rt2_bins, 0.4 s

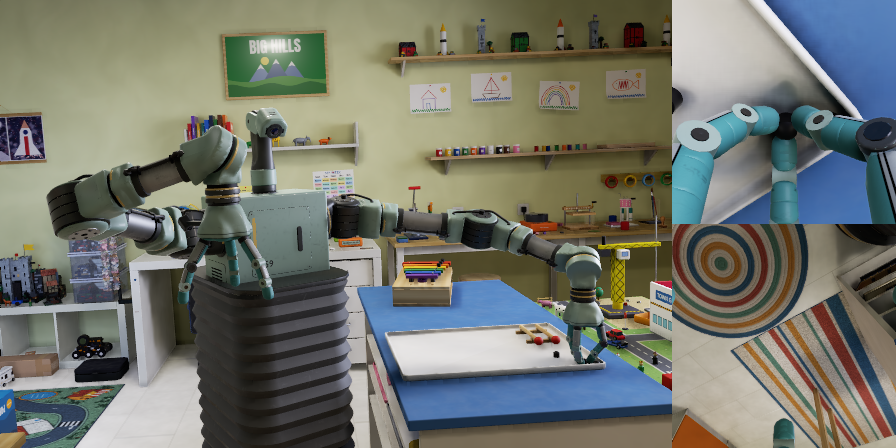R 443 -274 330, 0 0 -100, 0 100 0, 142, tips 0 -82 147, 71 41 147, -71 41 147. L 487 629 20, 0 0 -100, 67 74 0, 11, tips 0 15 146, 11 -6 147, -12 -6 147. Base. Camera 1466 -676 557, -85 52 -11, 53 85 -5

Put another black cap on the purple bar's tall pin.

0 128 128 128 128 128 128 0 128 128 128 128 128 128 128 128 128 128 128 153 128 128 128 255 128 128 128 128 128 128 128 128 128 128 128 128
